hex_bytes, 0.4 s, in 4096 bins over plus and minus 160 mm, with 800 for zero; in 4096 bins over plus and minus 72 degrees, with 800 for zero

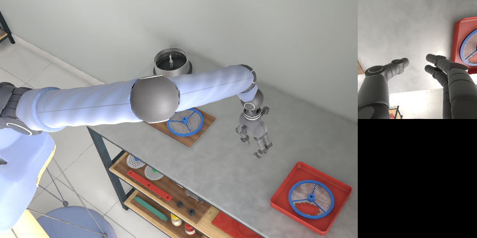R 119 1336 988, 2 100 -1, 65 -2 -76, 40, tips 0 -32 176, 15 30 178, -15 30 178. Base. Camera 1458, -9 75 65, 99 12 0

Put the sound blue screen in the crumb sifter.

7723377F68098026AFBD6800800800800800800800800800800800800
